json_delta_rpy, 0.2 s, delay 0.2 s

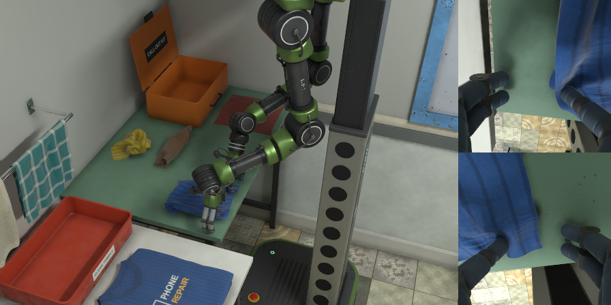R 253 99 20, 1 -6 -100, 0 -100 6, 55, tips 0 -37 145, 12 35 146, -12 36 147. L 255 315 20, 0 7 -100, 0 -100 -7, 55, tips 0 37 146, 12 -35 147, -12 -35 147. Base. Camera -278 1647 1401, 27 -75 -60, -94 -34 1

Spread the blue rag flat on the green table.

{"right": {"position": {"x": 0.7, "y": -2.7, "z": 0.1}, "rotation": {"roll": -0.6, "pitch": -0.1, "yaw": 0.0}, "grip": 0.42}, "left": {"position": {"x": -0.1, "y": 2.2, "z": 0.0}, "grip": 0.39, "thumb": {"thumb_x": 0.0, "thumb_y": 0.8, "thumb_z": -0.4}, "index": {"index_x": 0.0, "index_y": 0.8, "index_z": 0.0}, "middle": {"middle_x": 0.0, "middle_y": 0.8, "middle_z": 0.0}}}
